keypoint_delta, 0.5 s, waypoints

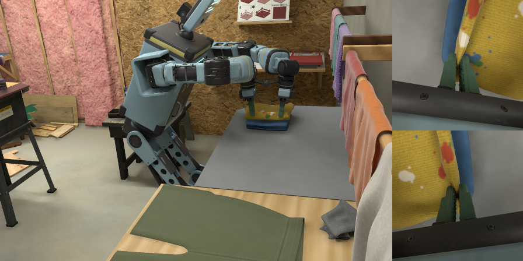R 221 594 1636, 13 99 -9, -25 -5 -97, 7. L 343 593 1603, -14 99 -3, 25 6 97, 7. Base. Camera 1512, -3 38 93, 100 7 0

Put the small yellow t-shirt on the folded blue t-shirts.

R502506505495502485493496477 L502507503495500489493495481 B500500500
